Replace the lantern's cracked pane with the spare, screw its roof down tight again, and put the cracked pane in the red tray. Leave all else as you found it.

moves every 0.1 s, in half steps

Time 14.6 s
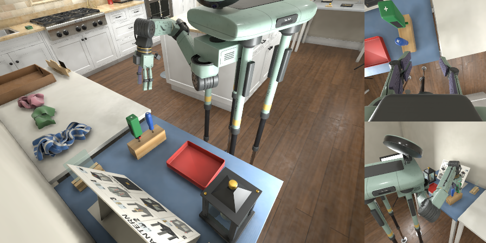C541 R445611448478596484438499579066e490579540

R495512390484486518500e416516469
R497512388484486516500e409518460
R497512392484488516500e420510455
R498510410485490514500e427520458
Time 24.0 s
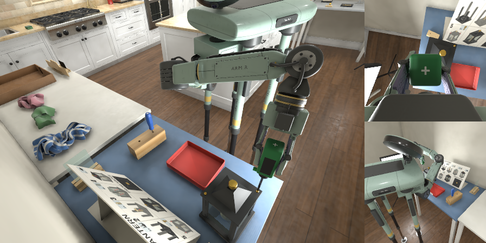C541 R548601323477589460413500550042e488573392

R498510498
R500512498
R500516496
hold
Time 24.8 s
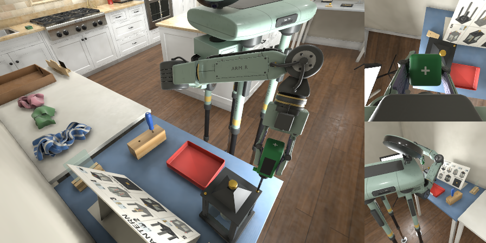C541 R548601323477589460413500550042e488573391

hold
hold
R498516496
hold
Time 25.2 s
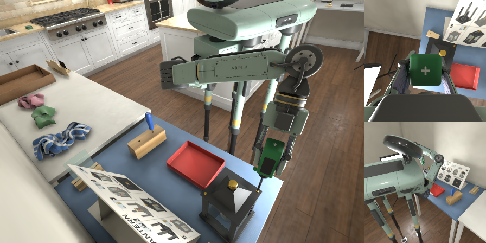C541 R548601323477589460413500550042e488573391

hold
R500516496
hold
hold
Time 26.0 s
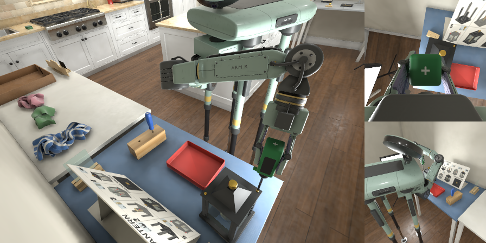C541 R548601323477589460413500550042e488573391

hold
R498516496
hold
hold
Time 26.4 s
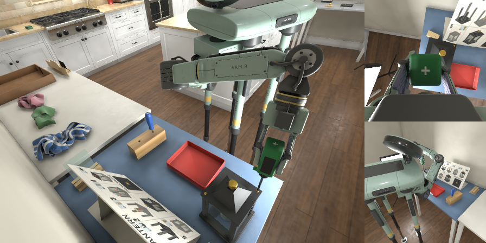C541 R548601323477589460413500550042e488573391

hold
R500516496
hold
hold
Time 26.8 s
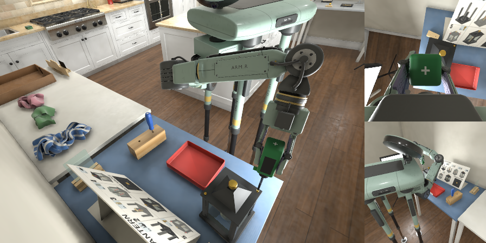C541 R548601323477589460413500550042e488573391

hold
hold
hold
hold
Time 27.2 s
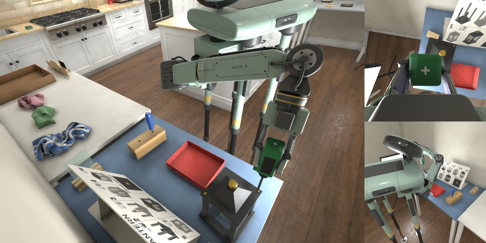C541 R548601323477589460413500550042e488573391

hold
hold
hold
hold
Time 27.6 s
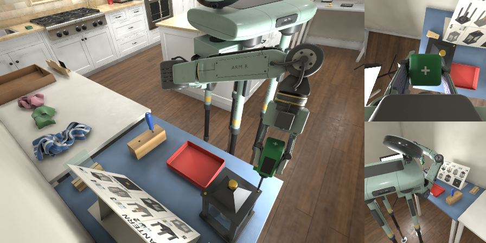C541 R548601323477589460413500550042e488573391

hold
hold
R500504498
R500494498
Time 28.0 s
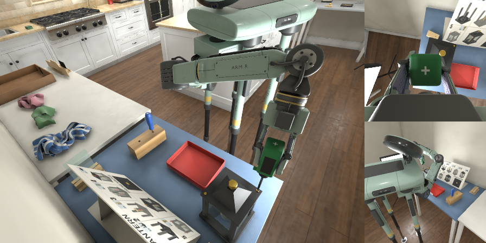C541 R548600323477589460413500550042e488573391

R500480500
R500468500
R491464495
R478468482
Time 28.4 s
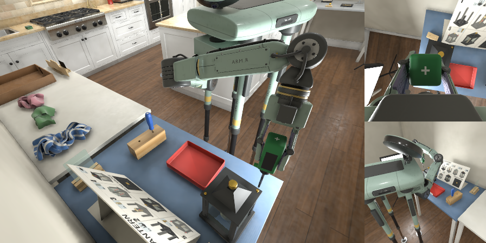C541 R547595322477589460413500549042e490571392

R458468467e497488508
R442470454e493492509
R426474456e483496510
R419480465e471502513
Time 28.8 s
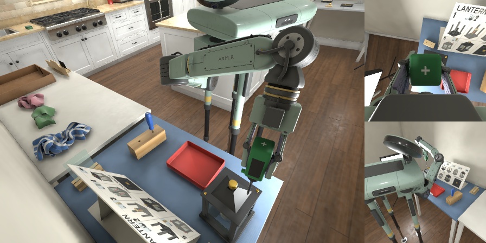C541 R534589313477589461413500550042e488570393

R420490485e456504519
R420504507e443508527
R419520530e424514539
R417530544e415518548
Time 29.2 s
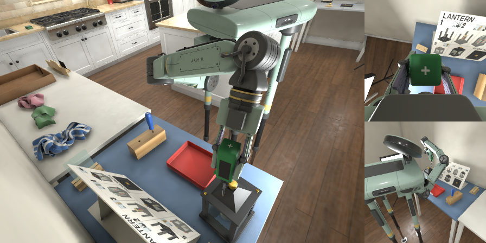C541 R517591315477589459413500549042e476572399

R431532546e427518545
R450526540e446516536
R473516523e470510522
R489506509
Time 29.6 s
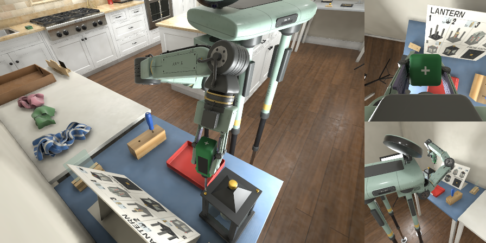C541 R507596322477589460413500549042e463575407

hold
hold
hold
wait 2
R500508500
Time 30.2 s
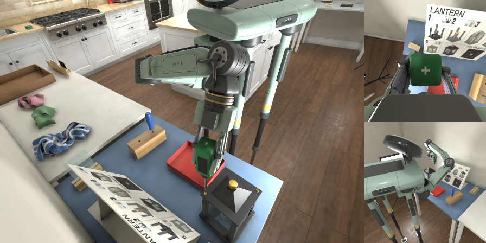C541 R507596322477589460413500550042e463575407

R500518500
R498520500
R498514500
R500510502
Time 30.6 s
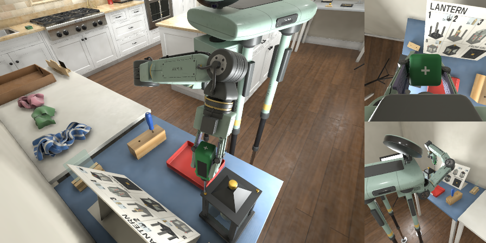C541 R507600322477589460413500550042e462577407

R502508500
R500508500
R500510498
R498512498
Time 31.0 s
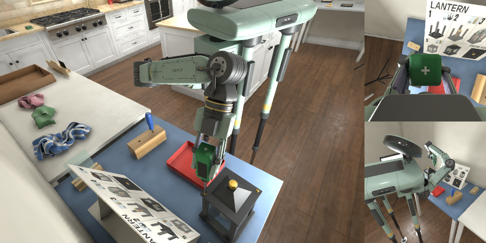C541 R507601322477589460413500550042e461578407

R498516496
hold
hold
hold
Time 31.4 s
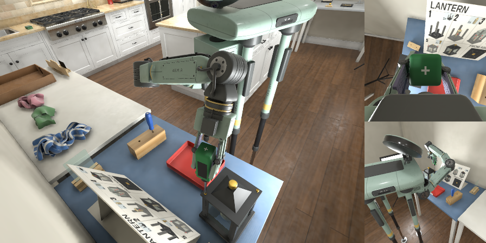C541 R507601322477589460413500550042e461578407

hold
hold
hold
R498516496
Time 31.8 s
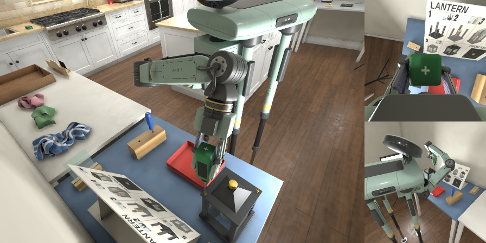C541 R507601322477589460413500550042e461578407

hold
hold
R498516496
hold
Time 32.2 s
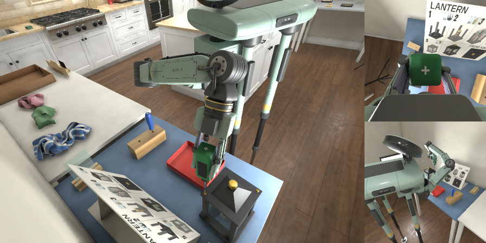C541 R507601322477589460413500550042e462578407

hold
R498516498
hold
R498516496
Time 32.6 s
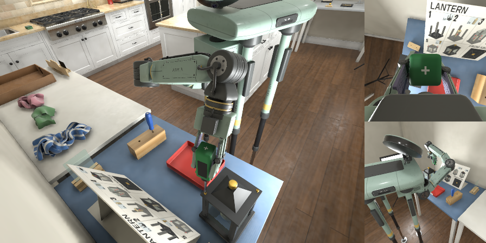C541 R507601322477589460413500550042e461578407

hold
hold
hold
R498516496
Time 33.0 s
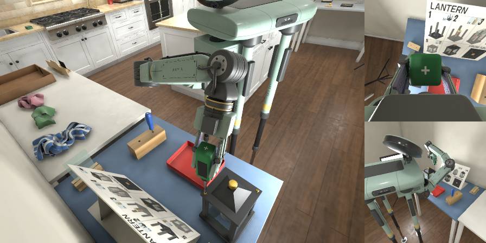C541 R507601322477589460413500550042e462578407

hold
hold
hold
hold
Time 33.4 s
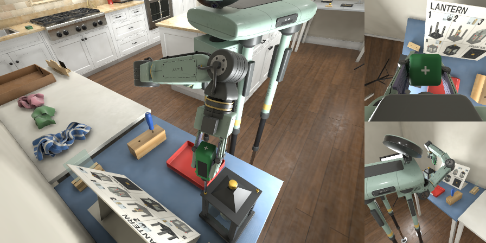C541 R507601322477589460413500550042e462578407

R498516496
hold
hold
hold
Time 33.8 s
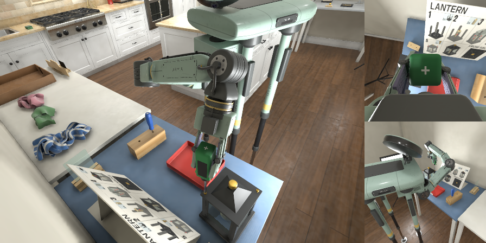C541 R507601322477589460413500550042e462578407

hold
hold
hold
hold
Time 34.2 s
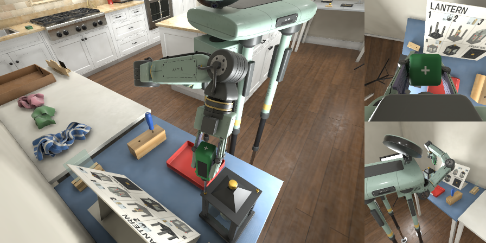C541 R507601322477589460413500550042e462578407

hold
hold
hold
R500506498
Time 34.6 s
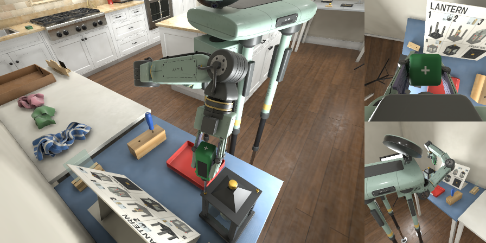C541 R507601322477589460413500550042e462578407

R500496500
R500484500
R498472502
R497468508e505480509
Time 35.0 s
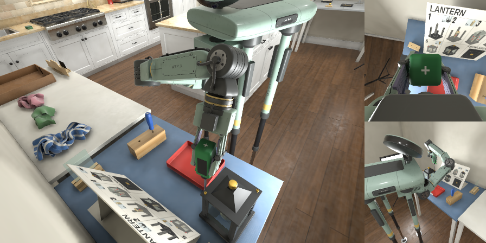C541 R507597322477589460413500549042e462577407

R489474513
R475482527500502500500
R463494543500504500500
R449504560500506500500
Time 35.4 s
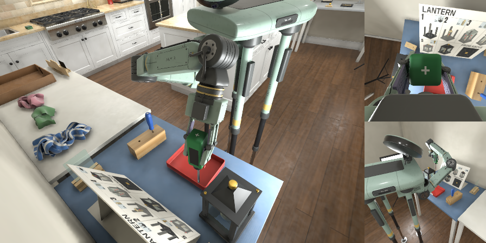C541 R501594329476589460414500551042e459575412

R438510574502508500500e445512567
R433516578502508500500e444516573
R433520578502506500500e445522577
R431524581502508500500e447528581
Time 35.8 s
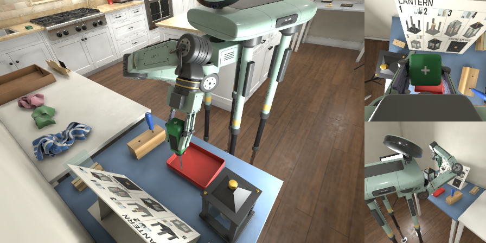C541 R487598345475589461417500555042e447579427

R433526578502508500500e453532580
R433528578502508500500e461518595
R434528576502506500500e470506606
R435526578502506500500e474516604
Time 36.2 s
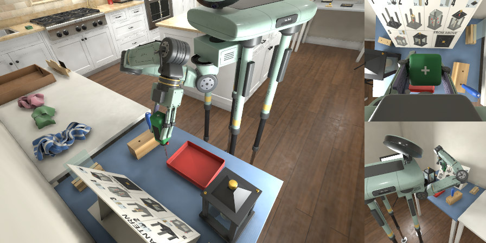C541 R472604362473589463420500559042e438583447

R437526578502508500500e482516605
R434528576502508500500e491512612
R434528576500506500500e494526607
R433528578500506500500e498536603
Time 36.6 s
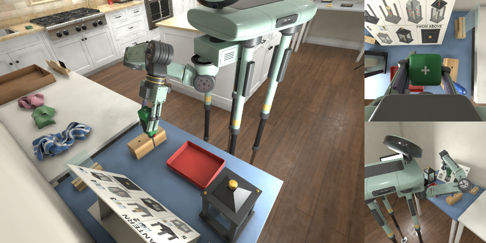C541 R458611378471589464423500563042e435588470

R433528578502508500500e511520609
R434528576502508500500e518520607
R436526576500508500500e519536596
R434526576500508500500e518552586
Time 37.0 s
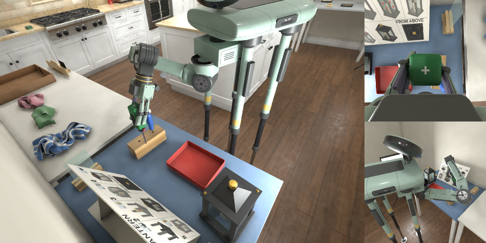C541 R446616392469589466426500567042e437595493

R434526576502508500500e522550582
R445524565502506500500e522544566
R459518549e520532550
R475510529
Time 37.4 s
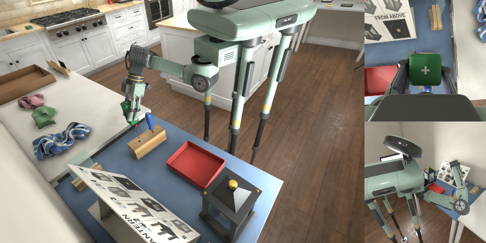C541 R433622407468589467428500570042e442605507

R491500511500502502500
hold
hold
hold
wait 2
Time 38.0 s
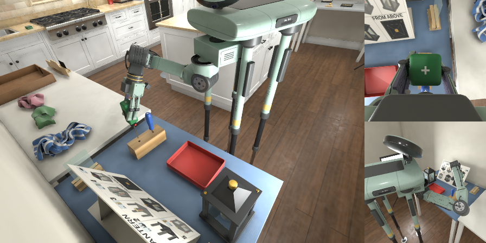C541 R433622407467589467429500570042e443605508

R502512500
R502526502
R502532502
R502530502
